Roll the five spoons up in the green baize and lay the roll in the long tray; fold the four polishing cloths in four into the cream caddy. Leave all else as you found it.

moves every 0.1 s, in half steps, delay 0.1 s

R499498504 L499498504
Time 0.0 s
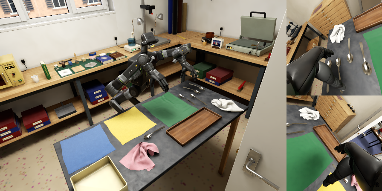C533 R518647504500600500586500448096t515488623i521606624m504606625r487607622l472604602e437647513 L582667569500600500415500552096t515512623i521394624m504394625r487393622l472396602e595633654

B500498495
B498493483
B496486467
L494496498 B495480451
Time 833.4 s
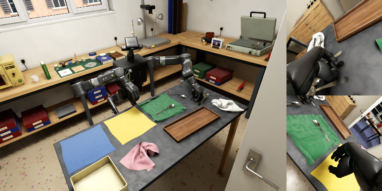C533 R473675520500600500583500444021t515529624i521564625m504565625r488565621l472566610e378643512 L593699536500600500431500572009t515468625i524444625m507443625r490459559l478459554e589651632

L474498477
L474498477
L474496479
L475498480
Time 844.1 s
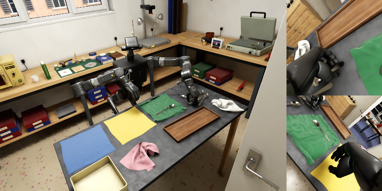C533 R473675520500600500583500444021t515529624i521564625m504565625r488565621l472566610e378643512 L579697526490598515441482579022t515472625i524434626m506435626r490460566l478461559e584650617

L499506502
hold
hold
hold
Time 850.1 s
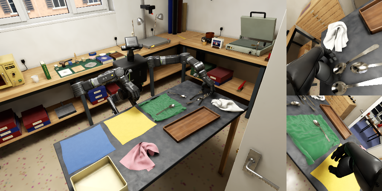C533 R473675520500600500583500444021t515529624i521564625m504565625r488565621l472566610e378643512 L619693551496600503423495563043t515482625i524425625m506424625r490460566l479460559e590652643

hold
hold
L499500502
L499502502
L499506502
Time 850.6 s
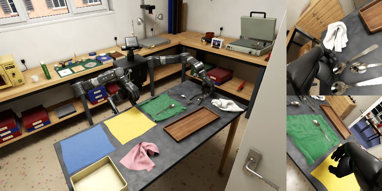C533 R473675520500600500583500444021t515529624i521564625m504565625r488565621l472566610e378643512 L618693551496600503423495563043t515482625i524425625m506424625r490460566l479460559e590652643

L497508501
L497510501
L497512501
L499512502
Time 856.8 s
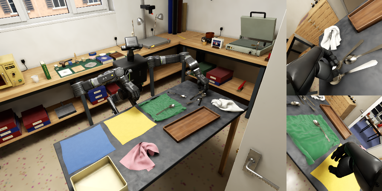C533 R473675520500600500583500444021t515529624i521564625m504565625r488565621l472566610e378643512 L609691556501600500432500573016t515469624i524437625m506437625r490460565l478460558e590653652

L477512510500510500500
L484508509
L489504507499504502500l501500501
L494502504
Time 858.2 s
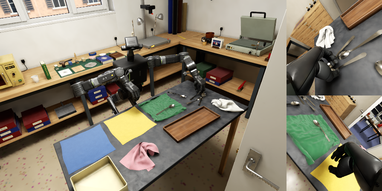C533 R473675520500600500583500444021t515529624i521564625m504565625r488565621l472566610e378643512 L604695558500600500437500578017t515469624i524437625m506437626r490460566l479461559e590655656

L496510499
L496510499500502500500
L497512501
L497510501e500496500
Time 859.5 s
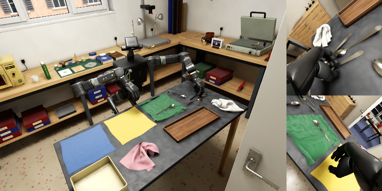C533 R473675520500600500583500444021t515529624i521564625m504565625r488565621l472566610e378643512 L603699557500600500438500579011t515467625i524439626m506440626r490460566l479461559e590655656

Lt500494500i500507500m500506500
Lt500494500i500506500m500506500
L497498501t500495500i500506500m500503500
Lt500496499i499502499m500502499
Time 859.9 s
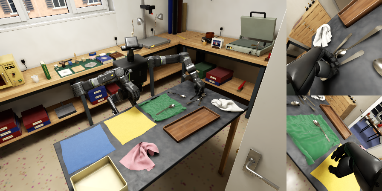C533 R473675520500600500583500444021t515529624i521564625m504565625r488565621l472566610e378643512 L603699557500600500438500579003t515463626i524445626m506445626r490460566l479461559e590655656

Lt501492496i499503498m500503497r500500497l500499498
Ll501500497
Lt501490497i499505499m500506498r500500497
Lt500495499i499505499r500500497l501499498
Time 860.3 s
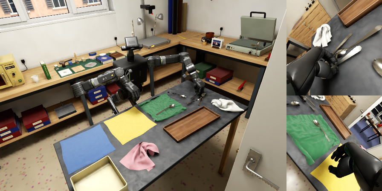C533 R473675520500600500583500444021t515529624i521564625m504565625r488565621l472566610e378643512 L603700557500600500438500579000t516458623i524447625m506447624r490460564l479461557e590655656

Lt500497500r500500497l500499498
Lt500496499i499503499
Lr500499498l500499498
Lr500499498
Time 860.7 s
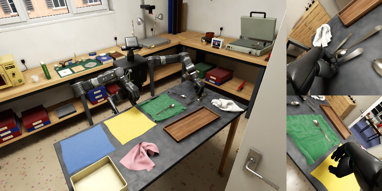C533 R473675520500600500583500444021t515529624i521564625m504565625r488565621l472566610e378643512 L603700557500600500438500579000t515458624i523448625m506449625r490460561l479460555e590655656

hold
Lr500499499
hold
Li500503499
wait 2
L499494502
L499492502
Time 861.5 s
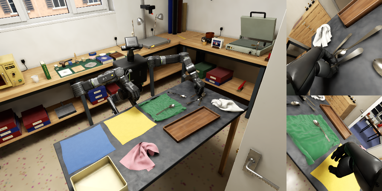C533 R473675520500600500583500444021t515529624i521564625m504565625r488565621l472566610e378643512 L603700557500600500438500579000t515458624i524449625m506449625r490458559l479459554e590655656

L499486502
L497482501
L497476501
L497474501t500496499i499502499m500501499
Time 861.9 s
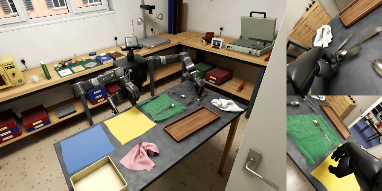C533 R473675520500600500583500444021t515529624i521564625m504565625r488565621l472566610e378643512 L603698557500600500438500579000t515458624i524449625m506449625r490458559l479459554e590655656

L500474500t500497499
L500476500r500500501l500501501
L499482502
L497488501
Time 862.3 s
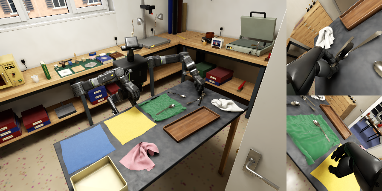C533 R473675520500600500583500444021t515529624i521564625m504565625r488565621l472566610e378643512 L603693557500600500438500578000t515458624i523449625m507448625r490458559l479459554e590654656

hold
hold
hold
L497500503
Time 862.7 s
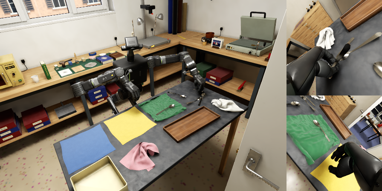C533 R473675520500600500583500444021t515529624i521564625m504565625r488565621l472566610e378643512 L603692557500600500438500579000t515458624i523449625m507448625r490458560l478460555e590653655

L496502505
L495508509
L491512512
L490516515
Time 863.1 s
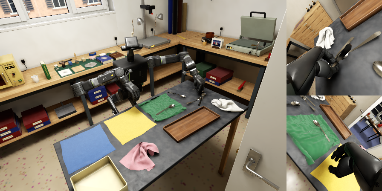C533 R473675520500600500583500444021t515529624i521564625m504565625r488565621l472566610e378643512 L602693558500600500438500579000t515458624i523449625m507448625r490458560l478460555e590654656

L487516518
L488516521
L486516520
L489514519
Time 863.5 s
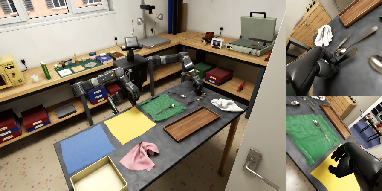C533 R473675520500600500583500444021t515529624i521564625m504565625r488565621l472566610e378643512 L600697562500600500438500579000t515458624i523449625m507448625r490458560l478460555e590655661

L490512515
L491508512
L495504509
hold
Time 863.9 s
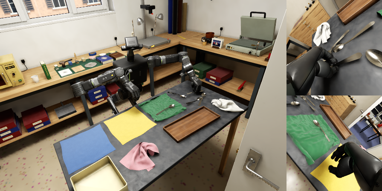C533 R473675520500600500583500444021t515529624i521564625m504565625r488565621l472566610e378643512 L598699564500600500438500579000t515458624i523449625m507449625r490458560l478460555e589656663

hold
hold
Lt500499500i500499500m500499500r500500501
Lt500510501i501489501m500489501r500500502l500500502
Lt500521501i501484501m501480501
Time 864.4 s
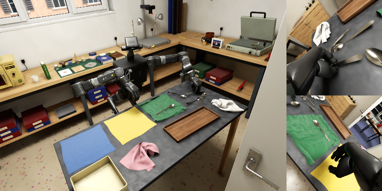C533 R473675520500600500583500444021t515529624i521564625m504565625r488565621l472566610e378643512 L598700565500600500438500579000t515458624i523448625m507448625r490458560l478460555e589656663

Lt500524500i501477500m500478500r500500502
Li500483500m500484500r500500502l500500502
Lm499492500
L497498501r499500502
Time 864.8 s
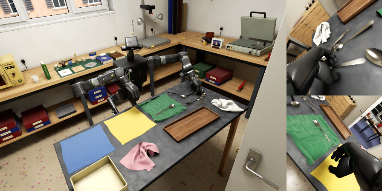C533 R473675520500600500583500444021t515529624i521564625m504565625r488565621l472566610e378643512 L598700565500600500438500579039t515480624i525427626m507426625r490458563l478460557e589656663

Ll500500501
hold
Lr500501501l501500501
hold
Ll501501501
Lr500501501
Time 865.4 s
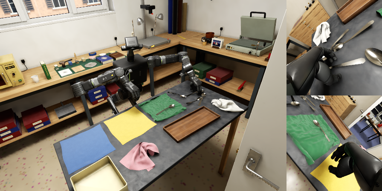C533 R473675520500600500583500444021t515529624i521564625m504565625r488565621l472566610e378643512 L598700565500600500438500579045t515483624i524423626m506423625r490460566l479461560e589656663

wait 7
L499496502
hold
L502492505
L506488507
L511484511
L514484514
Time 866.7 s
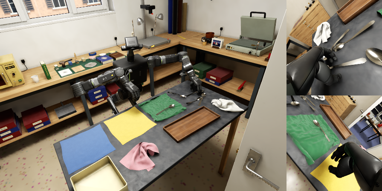C533 R473675520500600500583500444021t515529624i521564625m504565625r488565621l472566610e378643512 L599699565500600500438500579045t515483624i524423626m506423625r490460566l479461560e589656664

L521482519
L526482521
L528482521
L525484520
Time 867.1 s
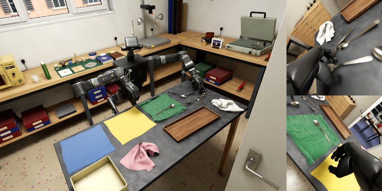C533 R473675520500600500583500444021t515529624i521564625m504565625r488565621l472566610e378643512 L604696569500600500438500579045t515483624i524423626m506423625r490460566l479461560e588655667

L519488518
L512492513
L508494507
hold
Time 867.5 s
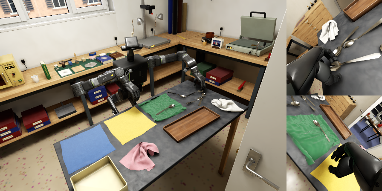C533 R473675520500600500583500444021t515529624i521564625m504565625r488565621l472566610e378643512 L607694571500600500438500579045t515483624i524423626m506423625r490460566l479461560e588655669

hold
hold
L499498502500504500500t500499501i500501500m500501500
L500498500500508500500
L504498500502512501500t500499500
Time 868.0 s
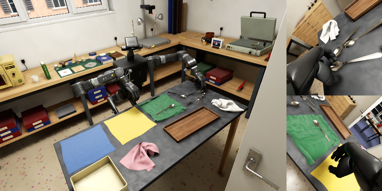C533 R473675520500600500583500444021t515529624i521564625m504565625r488565621l472566610e378643512 L608694572500600500439500579044t515483624i524423626m506423625r490460566l479461560e588655669

L508500497502518501500
L508500495502524501500e501496498
L508500495502526501500e501496496
L510498495502526501500e502496490
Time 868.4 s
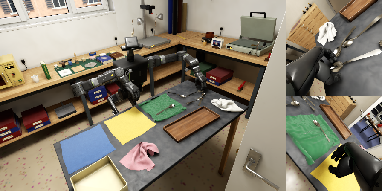C533 R473675520500600500583500444021t515529624i521564625m504565625r488565621l472566610e378643512 L610694571500600501448499586043t515482624i524424626m506424625r490460566l479461560e588655669

L508500497502522501500e502500488
L505498498502516501500
L503502499502510501500
hold
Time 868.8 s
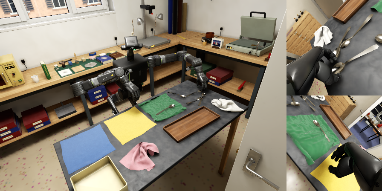C533 R473675520500600500583500444021t515529624i521564625m504565625r488565621l472566610e377643512 L612695570499600503463497593043t515482624i524424626m506424625r490460566l479461560e588655667

L500498500500502500500
hold
hold
hold
L497500501
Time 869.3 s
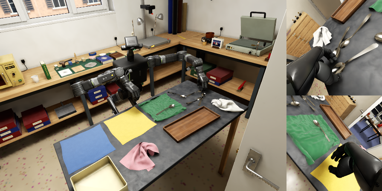C533 R473675520500600500583500444021t515529624i521564625m504565625r488565621l472566610e377643512 L612695570499600503464496593043t515482624i524424626m506424625r490460566l479461560e588655667

L497504501
L497506501
L497508501
L497510501
